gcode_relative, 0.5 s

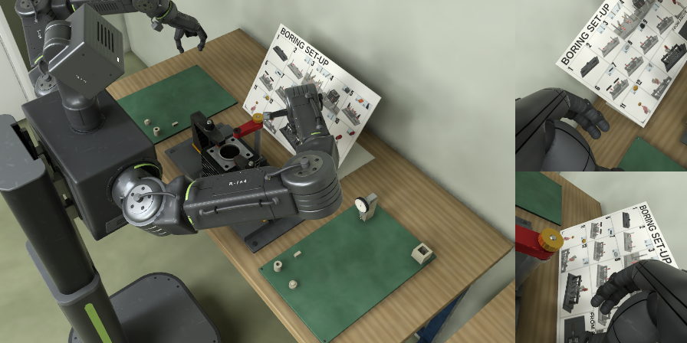R 522 -103 225, 7 -4 -100, 59 81 1, 26, tips 13 21 104, 20 60 105, 5 60 105, -9 34 55, -18 33 50. L 469 296 260, 0 0 -100, -94 35 0, 39, tips 13 -13 105, 20 -65 105, 6 -65 106, -8 -34 55, -18 -32 50. Base. Camera -138 -800 1162, 40 51 -76, 79 -61 0

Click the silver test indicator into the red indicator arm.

T1 G91 G1 X41.4 Y-103.7 Z-27.8 A-2.8 B-4.3 C16.6 S30.8
T2 G91 G1 X0.0 Y0.0 Z0.0 A0.0 B0.0 C0.0 S39.7
